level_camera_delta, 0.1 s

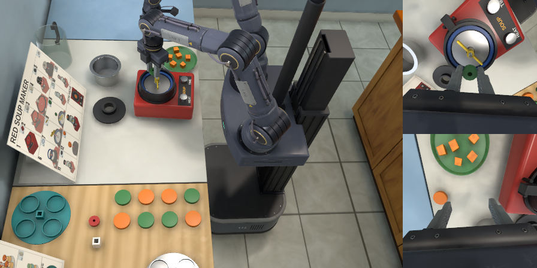R -96 1155 1202, 0 100 0, 15 0 -99, 71. L -77 1098 983, 0 100 0, 73 0 -69, 27. Base. Camera 2168, 7 83 55, 100 -9 0

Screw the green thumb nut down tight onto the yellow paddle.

R500500500 L512507514500496500473 B500500500
